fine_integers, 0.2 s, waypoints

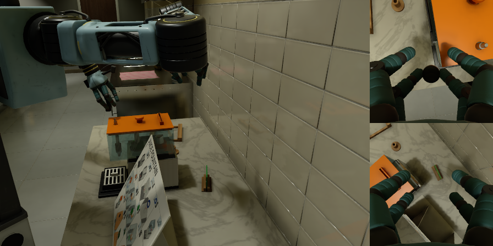R 471 -269 1210, 46 8 -88, 17 -98 0, 55, tips 19 -36 131, 19 35 131, -19 36 131, -19 -35 131. L 383 72 1078, 27 -31 -91, -76 -65 0, 42, tips 18 29 131, 19 -29 131, -19 -19 133, -19 19 133. Base. Camera -260 -845 1423, 71 59 -38, 63 -77 -1
47133,-26941,121015,-29936,-2631,-7483,5474,1863,-3556,13121,1857,3537,13087,-1857,3557,13098,-1857,-3542,13126,38255,7190,107774,26409,-12208,5805,4226,1845,2930,13113,1857,-2916,13102,-1857,-1911,13309,-1857,1875,13311,0,0,0

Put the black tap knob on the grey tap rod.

47142,-26997,121004,-29928,-2631,-7484,5438,1863,-3586,13119,1857,3558,13084,-1857,3521,13095,-1857,-3523,13130,34811,2035,109123,25516,-13741,5426,4214,1845,2948,13116,1857,-2944,13104,-1857,-513,12888,-1857,476,12884,7,19,-1
